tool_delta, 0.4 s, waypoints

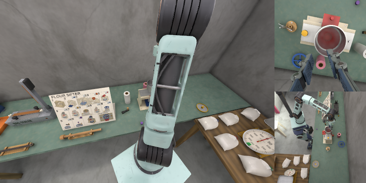R 152 391 578, 0 100 0, -78 -1 -62, 34. Base. Camera 728, 0 73 69, 100 0 0

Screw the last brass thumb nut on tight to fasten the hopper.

R439560542500500411517
